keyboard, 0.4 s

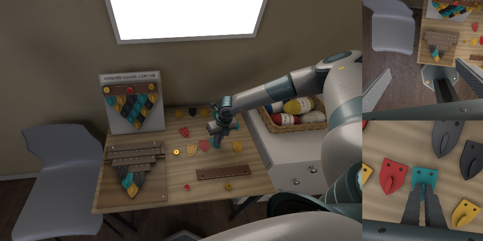R 184 749 476, 0 100 0, 95 0 31, 9. L -361 79 377, 0 100 0, 93 0 37, 128. Base. Head -21 50. Camera 770, 0 77 64, 100 0 0

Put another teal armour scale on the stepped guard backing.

R> a42 r49 s18 e1 x9
